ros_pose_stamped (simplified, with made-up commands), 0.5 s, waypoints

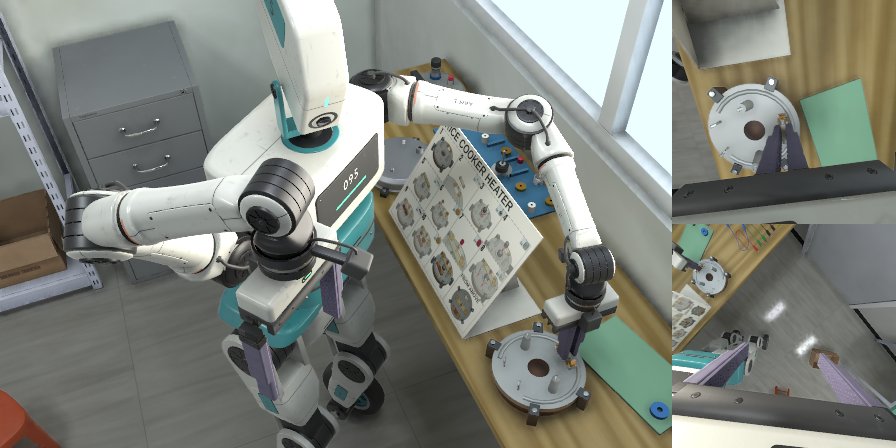R 326 -390 550, 0 0 -100, 0 -100 0, 128. L 563 115 68, 1 0 -100, 61 79 0, 9. Base. Camera 674 -769 1299, -41 56 -72, 84 54 -6
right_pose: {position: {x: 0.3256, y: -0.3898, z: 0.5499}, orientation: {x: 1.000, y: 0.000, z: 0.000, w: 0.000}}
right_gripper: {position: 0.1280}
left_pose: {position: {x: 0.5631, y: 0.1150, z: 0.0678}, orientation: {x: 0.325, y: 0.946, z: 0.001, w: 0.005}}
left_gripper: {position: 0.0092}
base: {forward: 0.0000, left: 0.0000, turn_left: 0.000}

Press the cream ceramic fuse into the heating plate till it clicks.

right_pose: {position: {x: 0.3261, y: -0.3896, z: 0.5498}, orientation: {x: 1.000, y: 0.000, z: 0.000, w: 0.000}}
left_pose: {position: {x: 0.5626, y: 0.1153, z: 0.0510}, orientation: {x: 0.326, y: 0.946, z: 0.003, w: 0.000}}
left_gripper: {position: 0.0000}
base: {forward: -0.0004, left: 0.0000, turn_left: 0.000}
